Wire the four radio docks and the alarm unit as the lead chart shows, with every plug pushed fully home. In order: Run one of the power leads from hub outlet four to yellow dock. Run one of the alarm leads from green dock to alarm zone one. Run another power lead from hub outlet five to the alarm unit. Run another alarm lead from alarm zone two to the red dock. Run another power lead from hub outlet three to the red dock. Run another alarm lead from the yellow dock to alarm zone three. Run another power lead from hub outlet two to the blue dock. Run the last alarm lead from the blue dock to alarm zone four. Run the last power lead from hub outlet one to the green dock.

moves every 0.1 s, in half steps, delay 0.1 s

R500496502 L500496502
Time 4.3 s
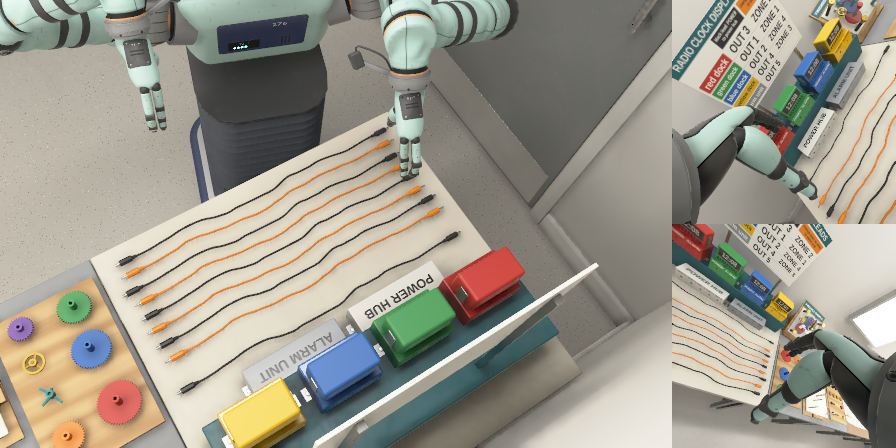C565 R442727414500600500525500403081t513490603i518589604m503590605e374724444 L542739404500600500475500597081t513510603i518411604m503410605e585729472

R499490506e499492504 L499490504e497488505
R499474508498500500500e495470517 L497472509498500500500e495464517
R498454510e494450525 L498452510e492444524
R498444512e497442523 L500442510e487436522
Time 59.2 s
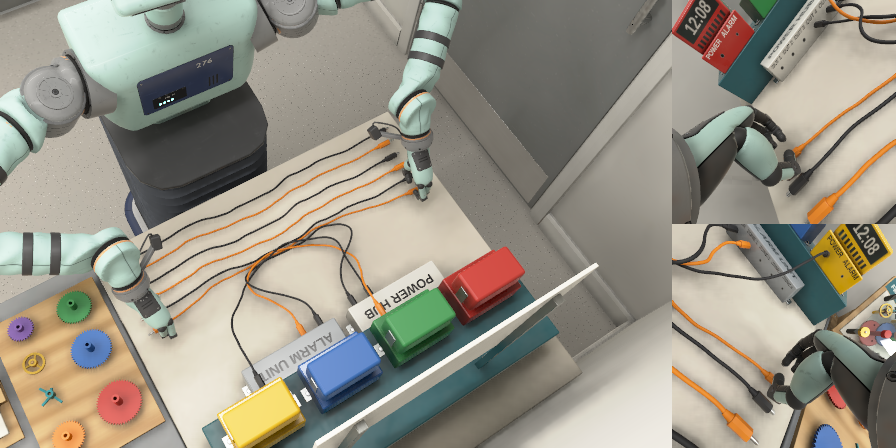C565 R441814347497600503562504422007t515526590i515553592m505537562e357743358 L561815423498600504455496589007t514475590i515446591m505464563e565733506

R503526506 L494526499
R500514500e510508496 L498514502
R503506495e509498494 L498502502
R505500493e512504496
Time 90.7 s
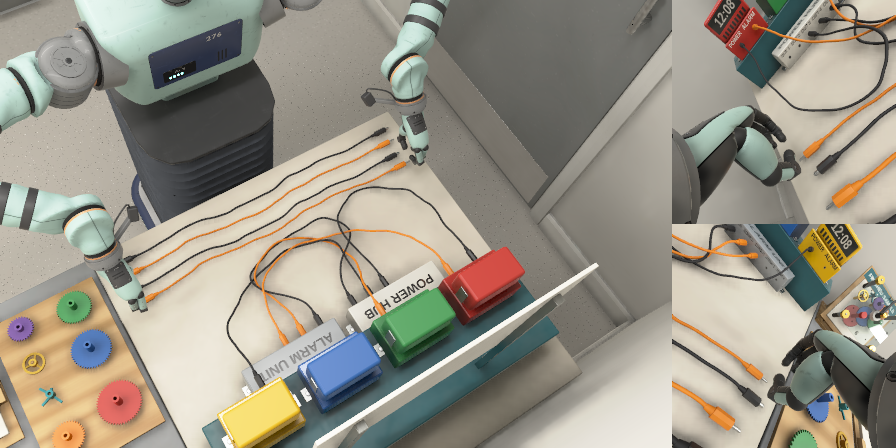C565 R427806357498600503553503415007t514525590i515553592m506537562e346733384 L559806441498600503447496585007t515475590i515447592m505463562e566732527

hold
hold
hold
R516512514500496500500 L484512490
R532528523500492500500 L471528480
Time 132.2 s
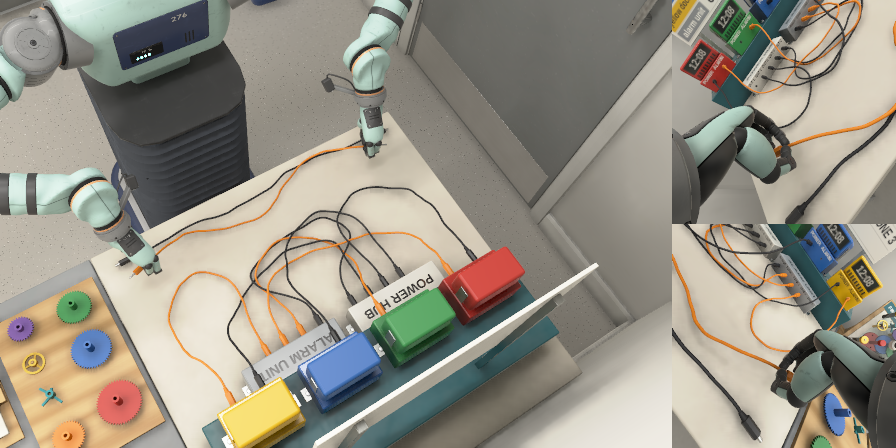C565 R431802373498600502577503437000t514532590i516544592m505537555e341742385 L534803441499600503476497597000t513467590i516456592m506464556e552733529

R507444495500448498500 L464442463498552500500
R507444495502448498500 L466442463498552500500
R508448497502448500500i505480483m500501499 L464446465498552500500t505479485m500499498
R508454497500448498500 L464448465498552500500
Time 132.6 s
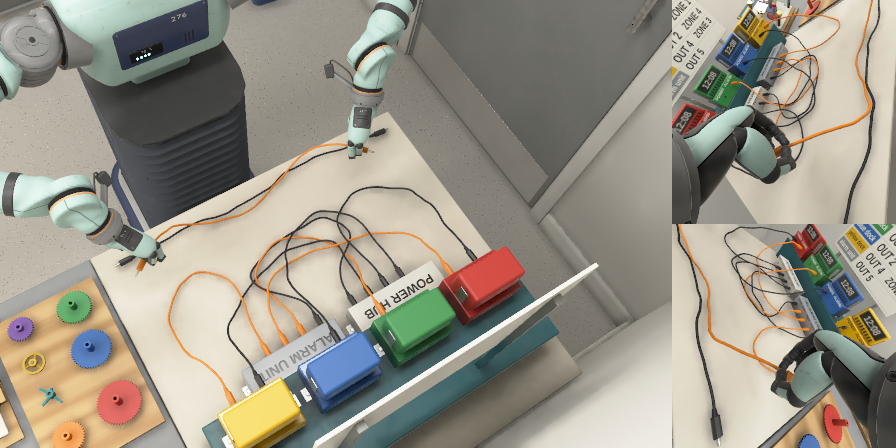C565 R433789372498600501597502476000t514532590i516544592m505537553e339737387 L525790432500600502520498598000t513467590i516456592m506463553e553732524

R510462498500448498500 L464458463498552502500t505480486i505519484
R510472498500448498500 L460468462498552502500t504483489i504517487e507504442
R512482498500448498500 L459480460498552500500t504485491i504515489m500500501
R512488498500450498500 L459490460498550500500t504488493i503513491m500500502
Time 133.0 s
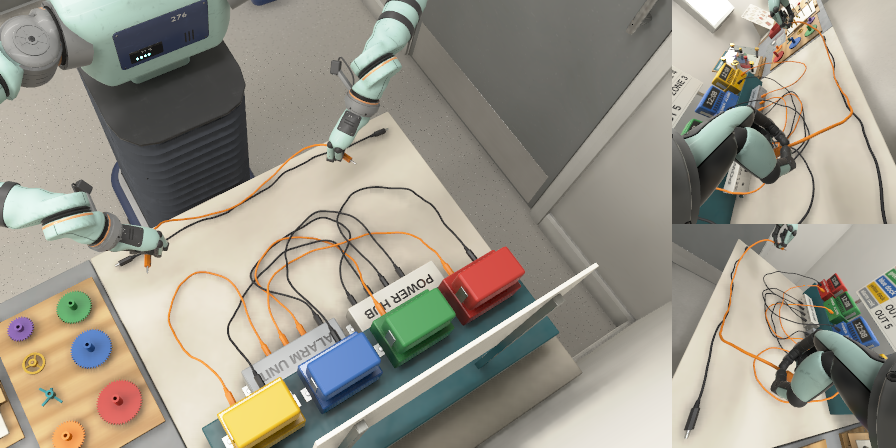C565 R436784371499600500599501515000t514532590i516544592m505538553e343738384 L516784423500600501556499583000t513468590i516456592m506463553e554733512

R510494500500454500500 L460496462498546500500t503491495i502510494
R510496500500458500500 L464496467498542500500t503493496i502508495m500500503
R508496501500464498500e532510485 L469496472498536500500
R507496503500470498500 L474498478498530500500t503491496i502509494
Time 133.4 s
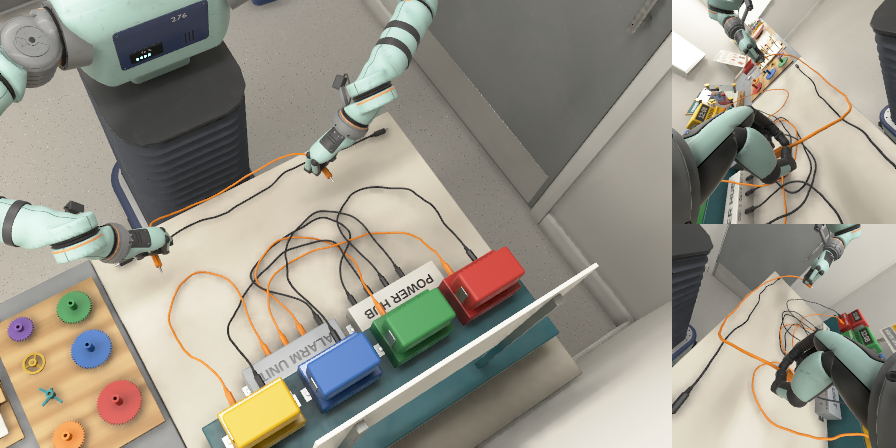C565 R438784370500600500591500542000t514532590i516544592m505538553e349741381 L510784416500600500577500564000t513469590i516456592m506463556e554737498

R505498503500478500500 L479498485498522500500t502490495i502510494m500500501
R504498501500484500500 L484496490498516500500i502510493
R502496502498490500500 L491498495t502489495i502511493
L498498500500502498500t503488494i502511492
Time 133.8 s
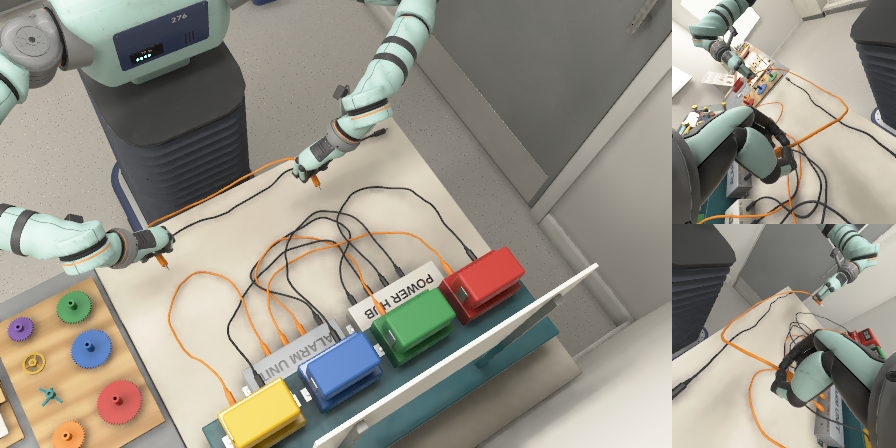C565 R439784370500600500584500554000t514532590i516544592m505538553e352742380 L506784413500600499584501554000t514469590i516456592m506463557e553739493

hold
R498498502 L498496502500500500500t503487493i503512491
L498498502
Lt503486492i503513490m500500499
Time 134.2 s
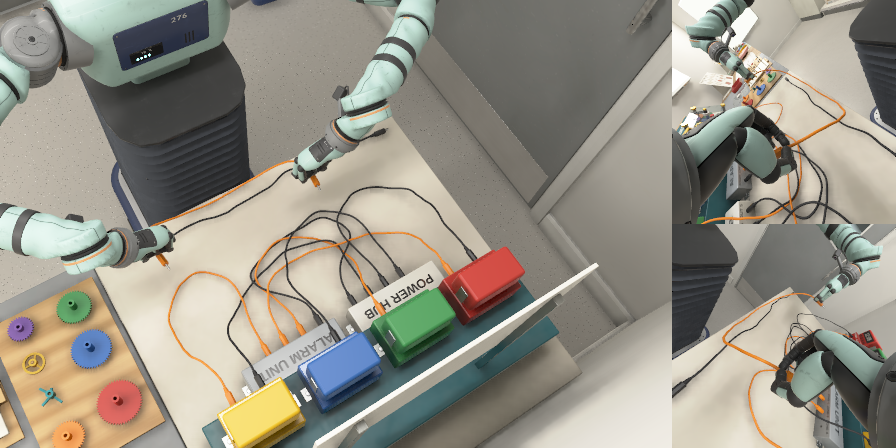C565 R439784370500600500584500554000t514532590i516544592m505538553e352742380 L506784413500600499584500554000t513468591i516456592m506463557e553739492

hold
Lt503485491i503514489
hold
Lt503484490i503515488
